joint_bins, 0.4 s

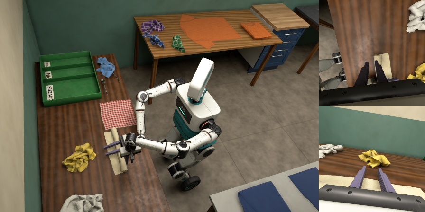R joints 86 2 -124 75 9 -73 -58, 703 -25 33, 97 -9 -21, -9 -100 0, 45. L joints 103 16 -97 51 102 -95 -61, 603 157 122, 0 0 -100, 100 -9 0, 23. Torso joints 263. Base. Camera 945 895 1606, -37 -56 -74, -89 43 12

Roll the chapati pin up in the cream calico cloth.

131 129 130 130 130 128 126 89 128 128 128 128 128 128 128 46 128 128 128 128
